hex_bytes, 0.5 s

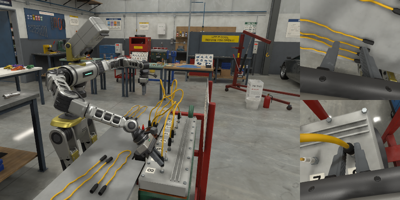R 58 528 831, 66 73 -16, -25 1 -97, 17. L -38 415 1591, 1 100 -1, -16 -1 -99, 40. Base. Camera 610, 0 28 96, 100 -2 0

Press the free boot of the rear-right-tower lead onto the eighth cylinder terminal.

7EC80081F800800800FFF800800800800800800A367FC801800
